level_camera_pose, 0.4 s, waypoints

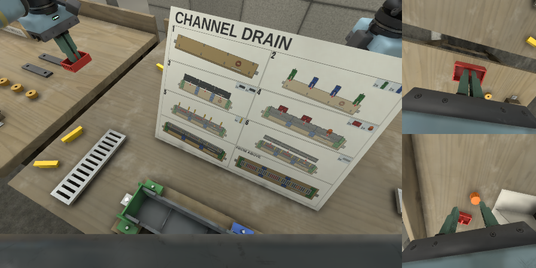R 355 301 367, -8 100 0, -2 -1 -100, 48. L -369 306 478, 0 100 0, -40 0 -92, 5. Base. Head 0 56. Camera 415, 0 83 56, 100 0 0
R589575342492600500498499400048 L408577370500600500460500408005 B500500500 E500500

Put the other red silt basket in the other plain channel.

R576579348487599505468500405037 L408577370500600500460500408000 E499500
